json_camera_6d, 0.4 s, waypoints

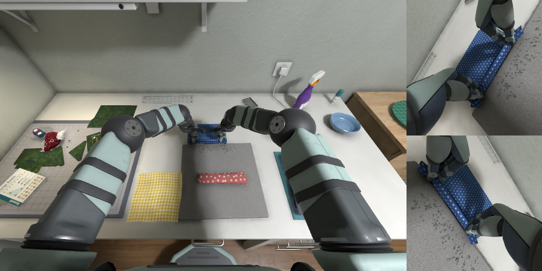R 83 21 825, 0 82 58, -20 -56 80, 0, tips 12 35 106, 18 44 106, 3 41 105, -11 38 102. L -45 25 821, 1 82 57, -21 55 -81, 0, tips 12 -35 106, 17 -44 106, 2 -40 106, -10 -38 103. Base. Head 0 52. Camera 816, 0 -61 -79
{"right": {"position": [0.083, 0.021, 0.825], "rotation": [-0.980, 0.114, -0.162, -0.198, -0.564, 0.802], "gripper": 0.000, "thumb": [0.012, 0.035, 0.106], "index": [0.018, 0.044, 0.106], "middle": [0.003, 0.041, 0.105], "ring": [-0.011, 0.038, 0.102]}, "left": {"position": [-0.045, 0.025, 0.821], "rotation": [0.979, 0.111, -0.173, -0.206, 0.554, -0.806], "gripper": 0.000, "thumb": [0.012, -0.035, 0.106], "index": [0.017, -0.044, 0.106], "middle": [0.002, -0.040, 0.106], "ring": [-0.010, -0.038, 0.103]}, "base": [0.000, 0.000, 0.000], "head": [0.001, 0.907]}

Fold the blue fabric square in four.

{"right": {"position": [0.084, 0.010, 0.803], "rotation": [-0.978, 0.091, -0.189, -0.204, -0.622, 0.756], "gripper": 0.000, "thumb": [0.014, 0.058, 0.097], "index": [0.016, 0.029, 0.100], "middle": [0.004, 0.035, 0.102], "ring": [-0.011, 0.039, 0.102]}, "left": {"position": [-0.047, 0.015, 0.799], "rotation": [0.973, 0.090, -0.211, -0.221, 0.611, -0.760], "gripper": 0.000, "thumb": [0.014, -0.057, 0.097], "index": [0.016, -0.029, 0.100], "middle": [0.004, -0.032, 0.102], "ring": [-0.010, -0.038, 0.103]}, "base": [0.000, 0.000, 0.000], "head": [0.000, 0.907]}
